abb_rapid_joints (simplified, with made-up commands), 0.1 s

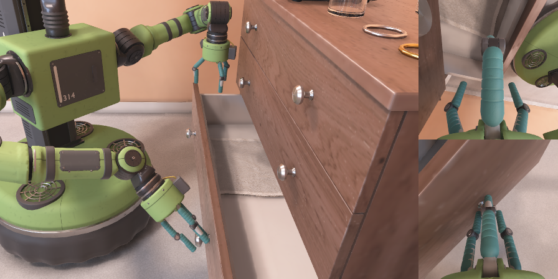R joints 88 33 -103 98 -143 51 -118, 643 -73 366, 74 21 -65, 39 -91 16, 34. L joints 156 81 -131 123 111 -105 42, 333 351 509, 0 0 -100, 0 -100 0, 102. Torso joints 144. Camera 979 -500 961, -52 68 -53, 77 63 6
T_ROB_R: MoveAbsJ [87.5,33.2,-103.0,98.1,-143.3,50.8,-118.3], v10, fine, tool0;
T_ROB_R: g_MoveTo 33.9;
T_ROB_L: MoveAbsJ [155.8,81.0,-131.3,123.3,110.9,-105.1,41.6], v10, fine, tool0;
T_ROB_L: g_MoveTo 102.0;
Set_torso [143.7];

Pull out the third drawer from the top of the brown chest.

T_ROB_R: MoveAbsJ [87.8,42.2,-103.9,108.7,-144.9,53.1,-116.8], v500, fine, tool0;
T_ROB_R: g_MoveTo 25.3;
T_ROB_L: MoveAbsJ [155.9,81.0,-131.2,123.5,110.9,-105.2,41.8], v10, fine, tool0;
